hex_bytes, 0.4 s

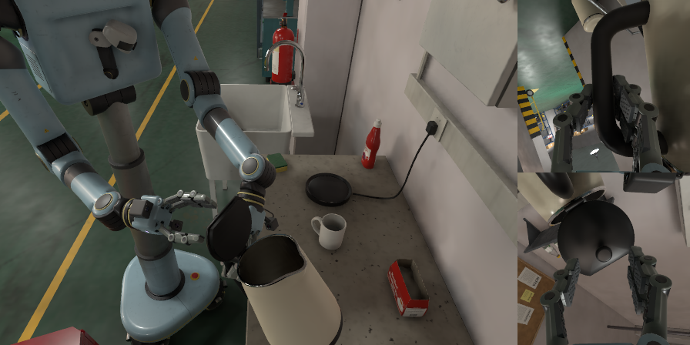R -102 454 422, 90 -26 -35, 20 -47 86, 57. L -54 600 403, -23 56 -79, 73 -44 -52, 20. Camera 894, 0 63 78, 100 0 0

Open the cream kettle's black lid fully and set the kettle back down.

7F07D57CF80A8277DC11B8218087E67FA8087D8FFF
